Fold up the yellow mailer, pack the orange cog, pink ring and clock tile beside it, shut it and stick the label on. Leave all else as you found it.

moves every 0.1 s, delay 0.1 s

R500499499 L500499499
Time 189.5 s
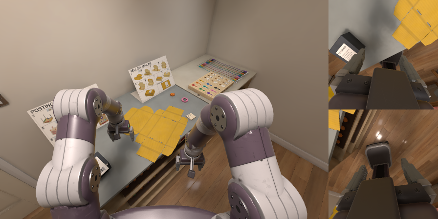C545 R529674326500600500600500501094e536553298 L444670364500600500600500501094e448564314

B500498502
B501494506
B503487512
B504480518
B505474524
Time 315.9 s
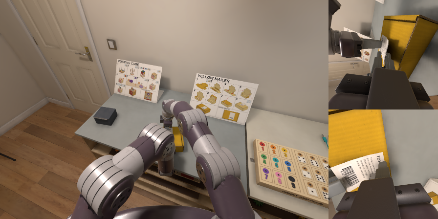C545 R504689399495599514499486599000e524599332 L504682374504537593501593463011e494594310

L500505465503505498500
L503523472506510497500
L505535490507513496500
R500503497 L506535505507513496500
R500503490 L503522506504508497500
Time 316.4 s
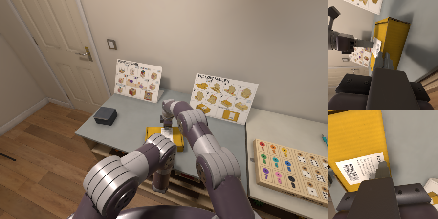C545 R504689399495599514499485599000e524599332 L505691363519529594500595470007e496603308

R501503482 L501507501
R501504475 L500501499500501500503
R501504475 L500500500500500500503
R501503476 L501498502500500500497
R501503476
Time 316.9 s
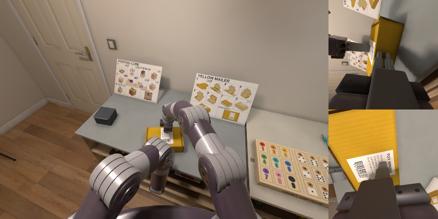C545 R504689391495599515499485599000e524592329 L506695363524526593501596473003e494611310

R500503477 L500499501
R500503476
R501502476
R501502476 L500499500
R501502477
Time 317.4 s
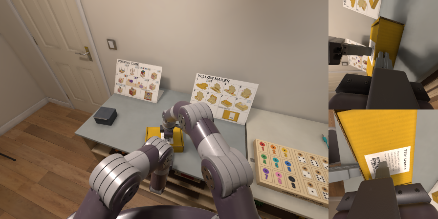C545 R504689380495599515499485599000e524585325 L506695363524527593500596473003e494611310

R501501478
R500498487
R500495497
R500494501
R500497500
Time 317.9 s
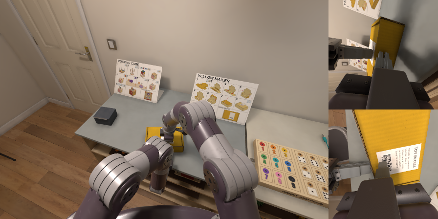C545 R504688374495599514499486599000e523581322 L506695363524526593500596473003e494611310

hold
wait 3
R500498498 L500500499
hold
hold
hold
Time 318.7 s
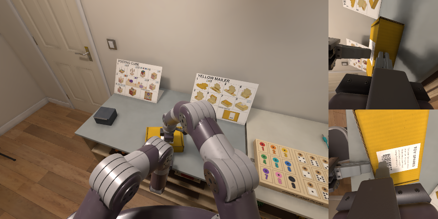C545 R504688374495599514499486599000e524580321 L506695363524527593500596473003e494611310

R501479499500500501500 L497490482
R505460498499500502540e504486494 L492481468500501500500e507485489
R518459495499501502540e507487492 L478477475e493483500
R531466494499501502540 L464476489501500500540
R539472494499500502540 L458476497501500500540
